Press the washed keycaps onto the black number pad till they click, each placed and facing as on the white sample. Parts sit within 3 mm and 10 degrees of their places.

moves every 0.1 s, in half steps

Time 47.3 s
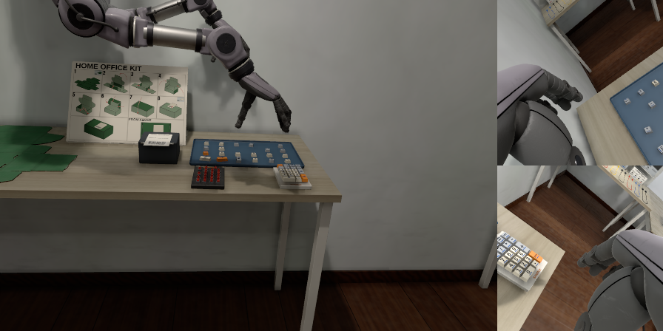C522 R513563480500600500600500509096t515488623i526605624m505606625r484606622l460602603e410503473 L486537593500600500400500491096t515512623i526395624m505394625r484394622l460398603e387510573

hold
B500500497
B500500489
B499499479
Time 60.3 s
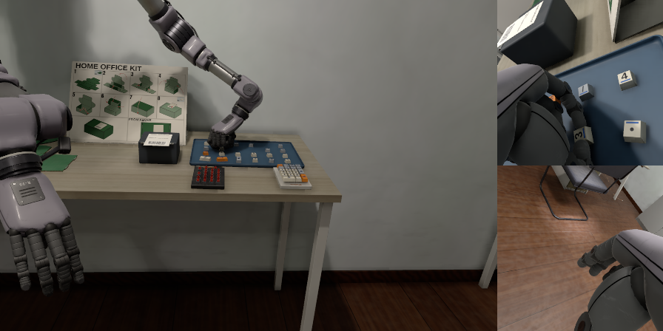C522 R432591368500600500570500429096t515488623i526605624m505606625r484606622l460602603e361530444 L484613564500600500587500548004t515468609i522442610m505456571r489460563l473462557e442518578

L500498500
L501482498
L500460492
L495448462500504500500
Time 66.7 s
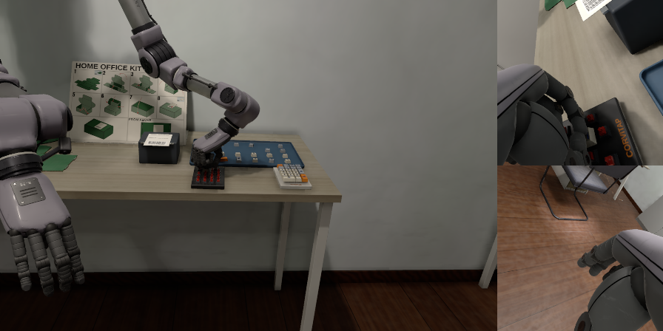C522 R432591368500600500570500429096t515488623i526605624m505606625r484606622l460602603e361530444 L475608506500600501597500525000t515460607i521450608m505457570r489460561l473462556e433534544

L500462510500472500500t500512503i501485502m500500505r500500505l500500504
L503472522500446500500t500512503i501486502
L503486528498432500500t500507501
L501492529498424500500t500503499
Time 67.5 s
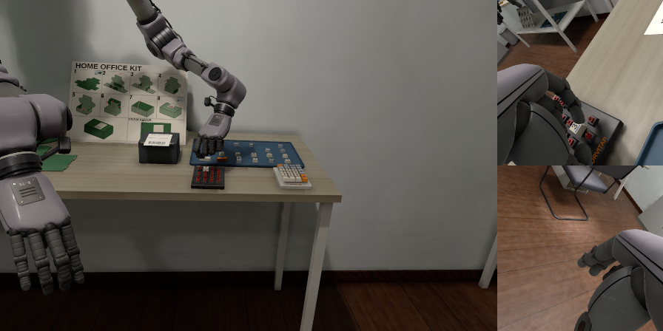C522 R432591368500600500570500429096t515488623i526605624m505606625r484606622l460602603e361530444 L476602516499600501538499592012t515472608i523435610m505456574r489460566l473463560e429524579

L503500528498424499500
L503500530498424499500
L502500533498424499500
L502500533500424498500
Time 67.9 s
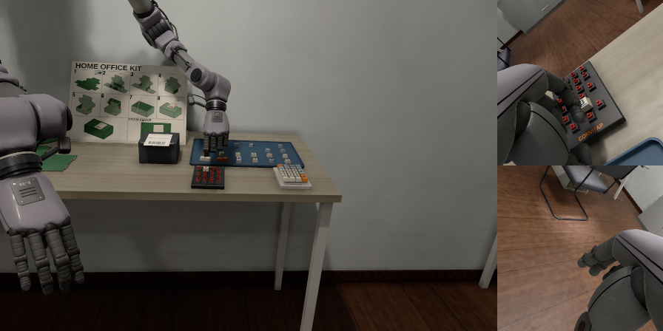C522 R432591368500600500570500429096t515488623i526605624m505606625r484606622l460602603e361530444 L477602522499600500486500599012t515472608i523435610m505456574r489460566l473463560e423517593

L501500531500426498500
L503500530500424498500
L504500532500426498500
L502498533500424498500
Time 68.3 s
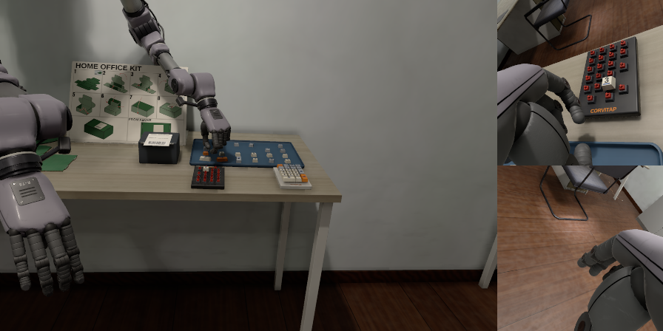C522 R432591368500600500570500429096t515488623i526605624m505606625r484606622l460602603e361530444 L478602529499600500437499578012t515472608i523435610m505456574r489460566l473463560e410517596

L502500533500424498500
L502500534500422498500
L503502536500424498500
L503502538501424498500
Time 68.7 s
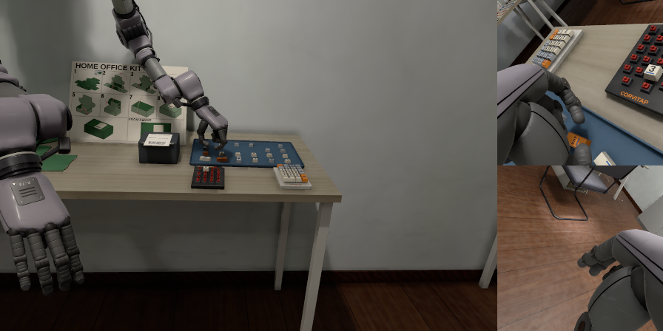C522 R432591368500600500570500429096t515488623i526605624m505606625r484606622l460602603e361530444 L478602537499600499406499534012t515472608i523435610m505456574r489460566l473463560e400519595

L505500538501424498500
L506500540501424498500
L506500542502424500500
L505500544502422500500
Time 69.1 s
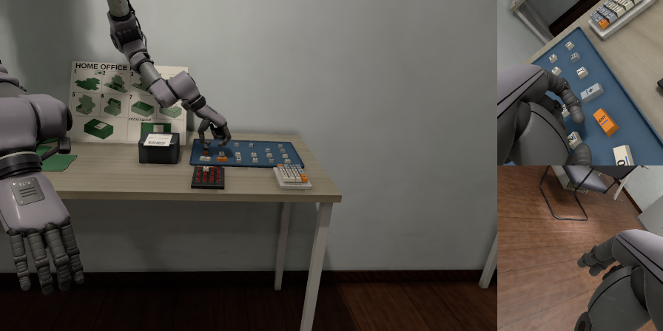C522 R432591368500600500570500429096t515488623i526605624m505606625r484606622l460602603e361530444 L479602545499600499402499481012t515472608i523435610m505456574r489460566l473463560e396523591

L505500546502422500500
L506500548502424500500
L506500550502424500500
L507500552502424500500
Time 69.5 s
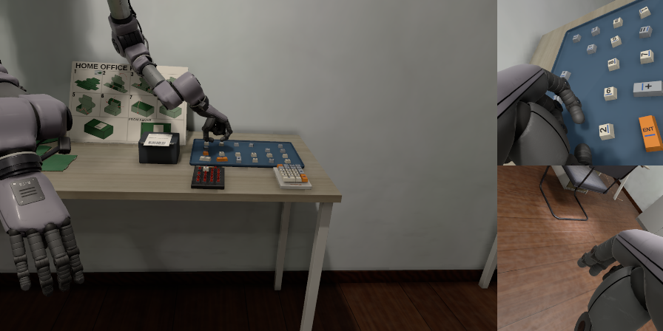C522 R432591368500600500570500429096t515488623i526605624m505606625r484606622l460602603e361530444 L480602555500600499426499433012t515472608i523435610m505456574r489460566l473463560e399526587

L507500554502424500500
L506500560502424500500
L507500564502426501500
L508504568502426501500
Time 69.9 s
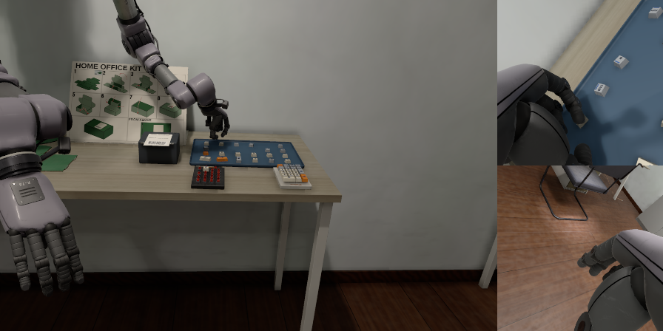C522 R432591368500600500570500429096t515488623i526605624m505606625r484606622l460602603e361530444 L481602567501600499469500405012t515472608i523435610m505456574r489460566l473463560e407526586

L508510566500434502500
L506518560500444500500
L504526542502464501500
L501532522502482501500
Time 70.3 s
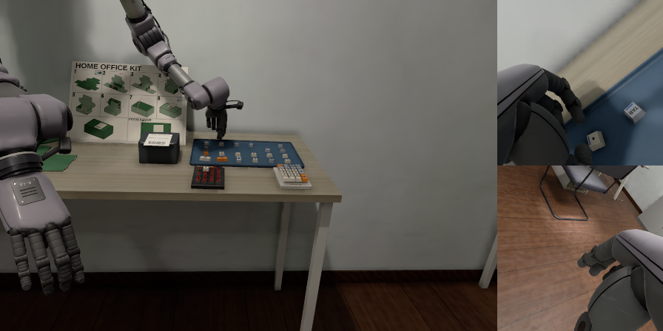C522 R432591368500600500570500429096t515488623i526605624m505606625r484606622l460602603e361530444 L482606578500600500503500400012t515472608i523435610m505456574r489460566l473463560e416523587

L502524508
L501510504500498500500
L500500502
hold
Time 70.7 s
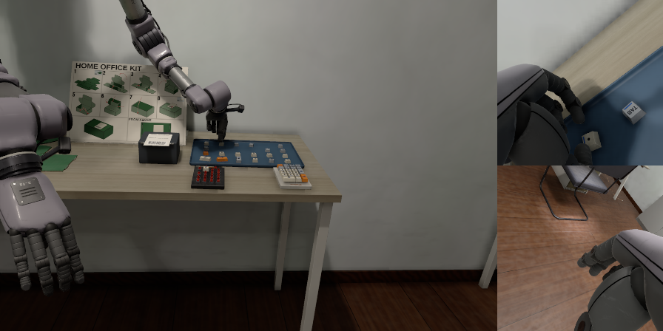C522 R432591368500600500570500429096t515488623i526605624m505606625r484606622l460602603e361530444 L482609578500600500504500400012t515472608i523435610m505456574r489460566l473463560e416525585

hold
L500508500
L500516502
L500520500
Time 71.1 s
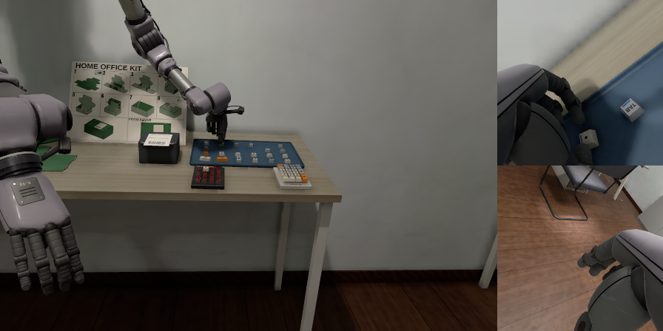C522 R432591368500600500570500429096t515488623i526605624m505606625r484606622l460602603e361530444 L482611578500600500504500400012t515472608i523435610m505456574r489460566l473463560e416526584

L500516500t500497500i500502499
L500510500t500494500i499505499
L500506500
Li500504500
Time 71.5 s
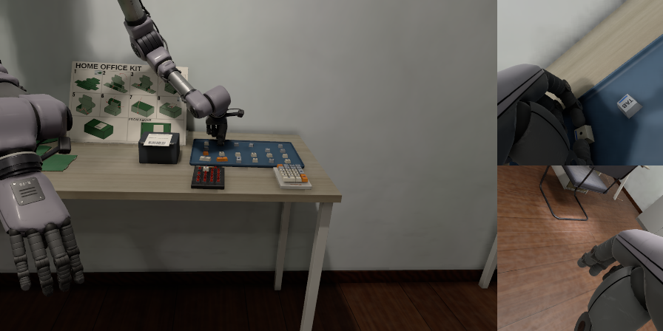C522 R432591368500600500570500429096t515488623i526605624m505606625r484606622l460602603e361530444 L482613579500600500504500400004t515467608i522440609m505456574r489460566l473463560e416527582

Li500504500
Lt500501500i500499500
Li500500499m500500499r500500499l500500499
Lm500500498r500500498l500500498
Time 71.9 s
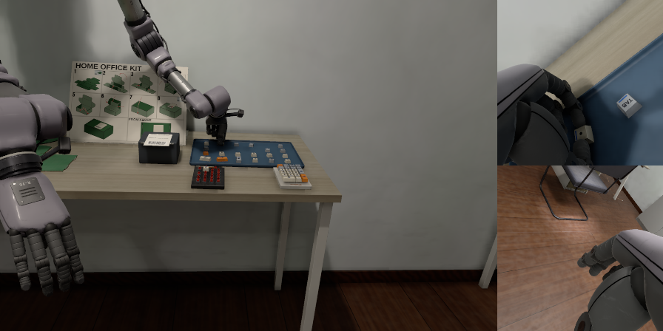C522 R432591368500600500570500429096t515488623i526605624m505606625r484606622l460602603e361530444 L482613578500600500504500400005t515468608i522440609m505456574r489460565l473463559e416527582

Lt501499500i500503500m500500497
Lr500500498l500499498
Lm500500498
L500496500t500498499
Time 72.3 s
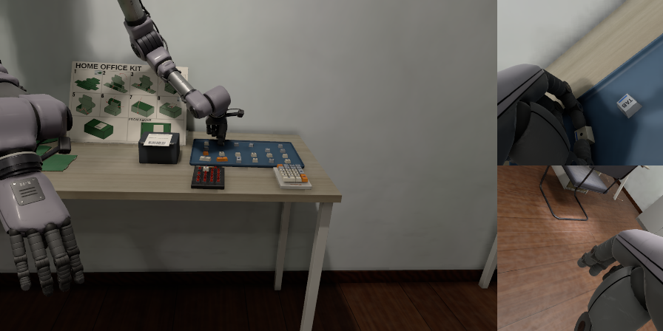C522 R432591368500600500570500429096t515488623i526605624m505606625r484606622l460602603e361530444 L482613578500600500504500400004t516468609i522442609m505456571r489460563l473462557e416527582

L501474494500502500500
L500452482500510500500i500502499
L495446446500534500500
L487458406500558500500
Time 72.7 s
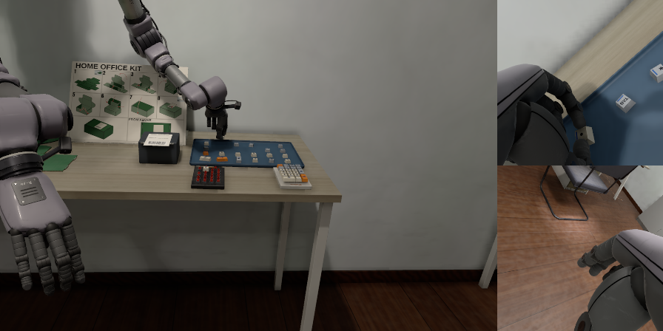C522 R432591369500600500570500429096t515488623i526605624m505606625r484606622l460602603e361530444 L482603571501600500488500401003t516467608i522442610m505456570r489460563l473462557e414525586

L483478379500570500500
L485492370500576500500
L486500366500580500500
L485502370500578500500
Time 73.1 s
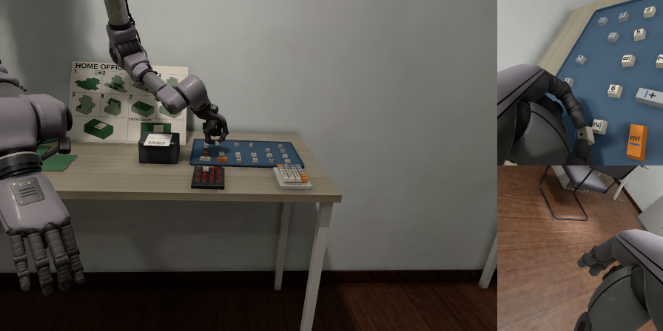C522 R432591368500600500570500429096t515488623i526605624m505606625r484606622l460602603e361530444 L479602545500600500439500421004t516467608i522442609m505456570r489460563l473462557e400533574

L484500368500580500500
L485500372500578498500
L486504386498570499500
L489508404498558499500
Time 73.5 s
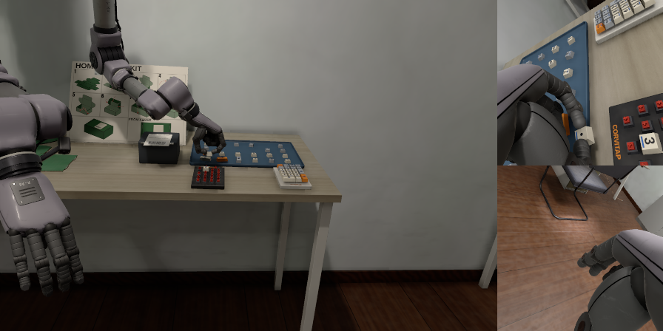C522 R432591368500600500570500429096t515488623i526605624m505606625r484606622l460602603e361530444 L476602520500600500408500461003t516467608i522442609m505456570r489460563l473462557e389538560

L492514434498540500500
L496520458498524500500
L498516482498512500500
L499508494
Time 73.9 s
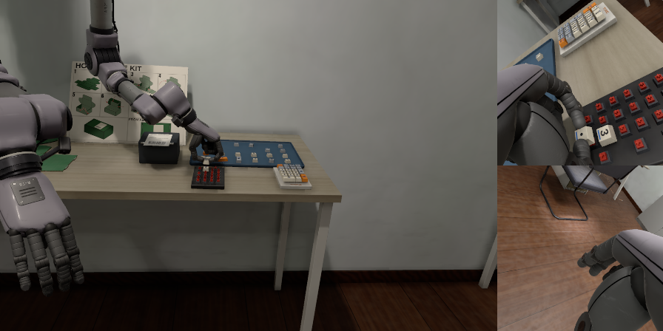C522 R432591368500600500570500429096t515488623i526605624m505606625r484606622l460602603e361530444 L475605513500600500403500476003t516467608i522442609m505456570r489460563l473462557e387539555

hold
hold
L500508502
L500514502
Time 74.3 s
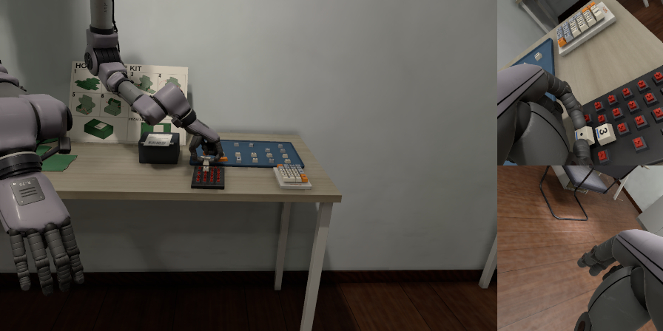C522 R432591368500600500570500429096t515488623i526605624m505606625r484606622l460602603e361530444 L475606513500600500403500476003t516467608i522442609m505456570r489460563l473462557e387539555

L502514501
L502508500
hold
L500502500
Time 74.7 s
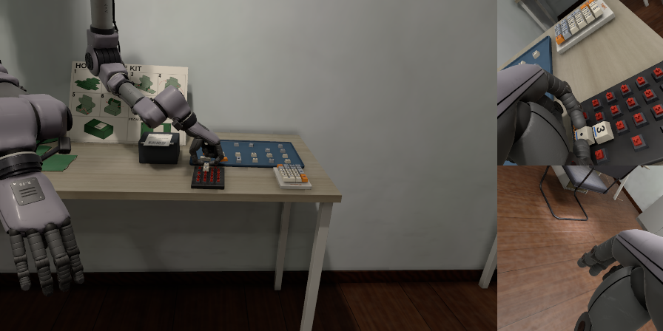C522 R432591368500600500570500429096t515488623i526605624m505606625r484606622l460602603e361530444 L476607513500600500403500476003t516467608i522442609m505456570r489460563l473462557e388539555

hold
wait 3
L500502500t500499500
Li500501500
L500502500t500501500i500499500
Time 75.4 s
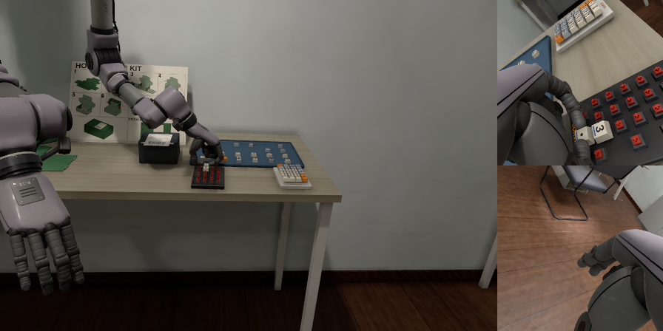C522 R432591368500600500570500429096t515488623i526605624m505606625r484606622l460602603e361530444 L476608513500600500403500476004t515468608i522442610m505456570r489460563l473462557e388539555

L500502500
Lt500501500i500498500
Lt500502500
L500498500t500502500i500498500
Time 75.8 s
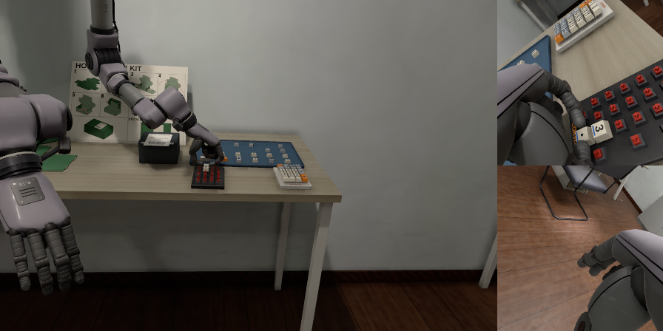C522 R432591368500600500570500429096t515488623i526605624m505606625r484606622l460602603e361530444 L476608513500600500403500476006t515469608i522440610m505456570r489460563l473462557e388539555

L500492500i500497500m500500501r500500501l500500501
L500486500m500500503r500500502l500501502
Lr500500502
L500496500m500500502r500500502
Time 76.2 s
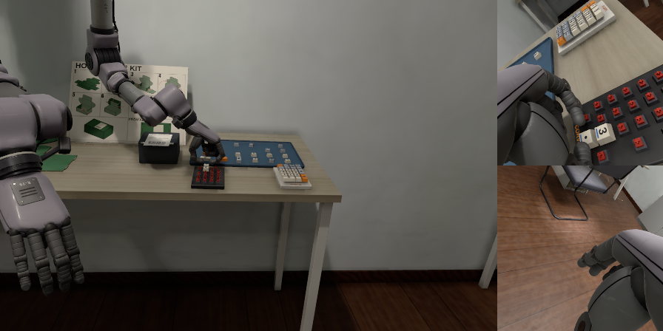C522 R432591368500600500570500429096t515488623i526605624m505606625r484606622l460602603e361530444 L476606513500600500403500476009t515471608i522437610m505456573r489460566l473463559e388539555

Lt500499500m500500501l500500501
hold
Lt500498500i500502500m500500501
L500498500t500495500i499505500
hold
Li499505500
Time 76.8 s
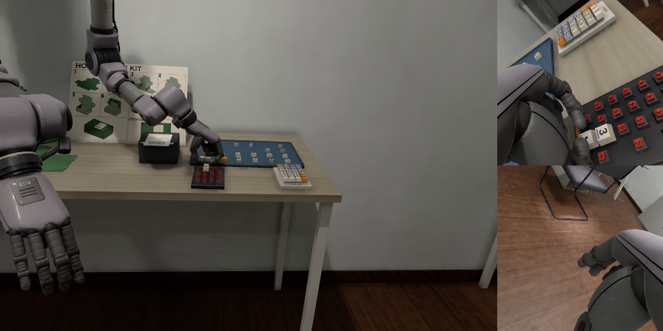C522 R432591368500600500570500429096t515488623i526605624m505606625r484606622l460602603e361530444 L476606513500600500403500476002t515466608i522442610m505456574r489460566l473462559e387539555

Lt500498500i499505500
L500504500t500498500i499505500
L500506500t500497500i500505500
L500510500t500496500i500504500
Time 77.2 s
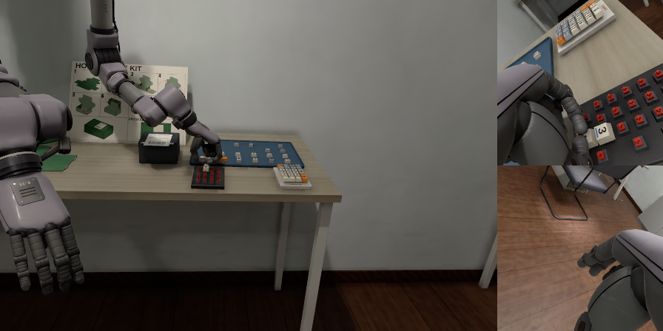C522 R432591368500600500570500429096t515488623i526605624m505606625r484606622l460602603e361530444 L476607513500600500403500476000t515463609i521448610m505456574r489460566l473462559e388539555

L500512500t500496500
L500516500t500496500
L500516500t500498500
L498520500t501497499i500504498m500500499r500500499
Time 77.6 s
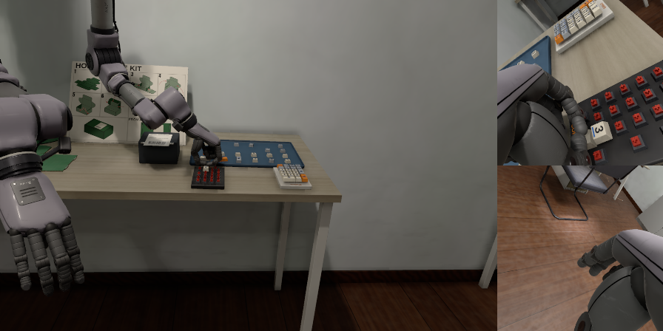C522 R432591368500600500570500429096t515488623i526605624m505606625r484606622l460602603e361530444 L476608513500600499403500476000t515460608i521450609m505456574r489460566l473462559e388539554

L498522500t501494497i499507496m500500497r500500497l500500498
Lt502491496i499509494
Lm500500497r500500497l500500497
Li499508496m500500497r500500497
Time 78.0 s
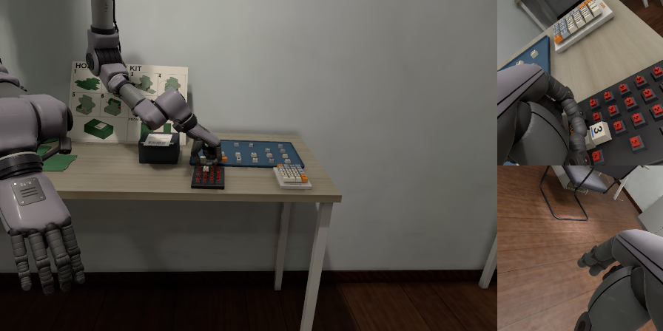C522 R432591368500600500570500429096t515488623i526605624m505606625r484606622l460602603e361530444 L476609513500600499403500476000t515460605i521452607m505456571r489460562l473462557e388539554

Lm500500497l500500498
L496512501r500500498l500500498
L496490501t502496500i500501499m500501500r500500501l500500499
L495466503502494500500t501505502i501491502m500500504r500500503l500500503
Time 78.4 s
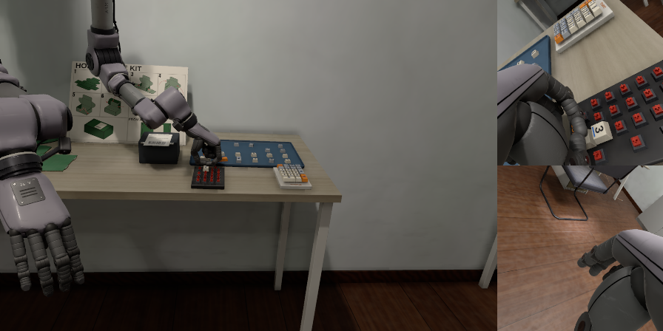C522 R432591368500600500570500429096t515488623i526605624m505606625r484606622l460602603e361530444 L476607513500600499403500476000t515460607i521451608m505457569r489460561l473462555e388539555

L495460520502470500500t500512503i501484502m500500505r500500505l500500505
L495470538500442500500t500512503i501486502m500500504r500500504
L493484549500426500500t500507501m500500502
L492492551502422500500i500497500r500500501
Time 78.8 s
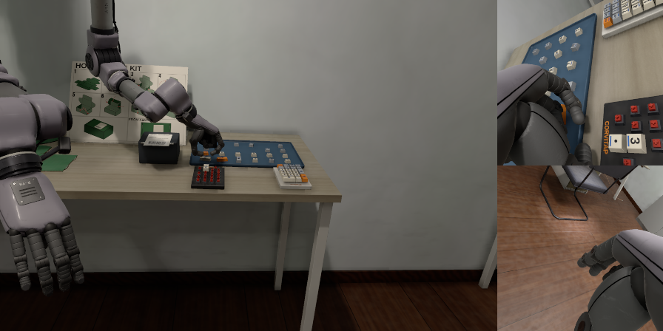C522 R432591368500600500570500429096t515488623i526605624m505606625r484606622l460602603e361530444 L474602521500600499421500439010t515472609i522436610m505457574r489460566l473462560e388539554

L492498551502422500500t500501499
L494500551502422500500
L494504551500422502500
L494508551500424502500
